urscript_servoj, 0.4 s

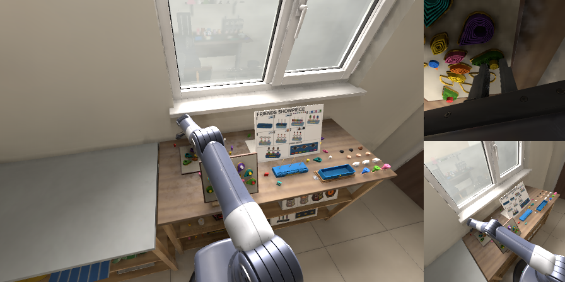R joints -14 83 26 -22 72 -85, 730 84 41, 10 -34 -93, 96 27 0, 18. Torso joints 497. Base. Camera 22 140 785, 69 -12 -71, -17 -98 0
servoj([-0.2419, 1.4464, 0.4521, -0.3854, 1.2489, -1.4802])
rq_move(214)
set_torso([0.497])
set_base([0.000, 0.000, 0.0000])

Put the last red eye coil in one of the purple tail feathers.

servoj([-0.2420, 1.4338, 0.4530, -0.3811, 1.2602, -1.4865])
rq_move(193)
set_base([0.000, 0.000, -0.0001])
